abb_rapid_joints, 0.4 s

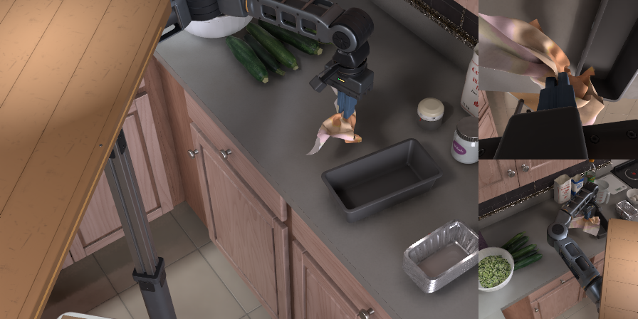R joints 38 96 88 77 84 93 95, 481 -615 186, 0 1 -100, -50 -87 0, 3. Torso joints 377. Camera -690 -710 1370, 63 19 -75, 21 -98 -7
MoveAbsJ [37.9,96.3,88.2,77.0,84.0,93.3,94.7], vmax, fine, tool0;
g_MoveTo 2.7;
Set_torso [377.0];

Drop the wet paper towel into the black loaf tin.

MoveAbsJ [50.5,95.6,89.1,61.0,85.1,93.7,114.7], vmax, fine, tool0;
g_MoveTo 5.1;
